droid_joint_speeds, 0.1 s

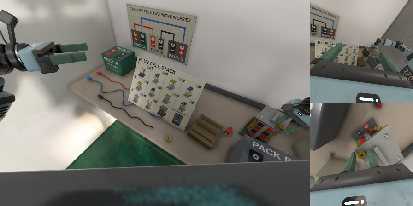R joints 99 85 -108 94 89 -72 88, 360 -563 148, 1 0 -100, 98 19 1, 33. L joints 43 46 -10 113 -66 58 -23, 455 192 455, 32 -94 -7, -92 -33 23, 110. Torso joints 514. Base. Camera 94 -3 636, 66 -2 -75, -4 -100 0

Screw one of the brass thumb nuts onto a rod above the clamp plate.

[-0.12, -0.01, 0.13, -0.02, 0.01, -0.03, -2.04, 0.70, 0.00, 0.00, 0.00, 0.00, 0.00, 0.00, 0.00, 0.00, 0.000, 0.000, 0.000, 0.00]
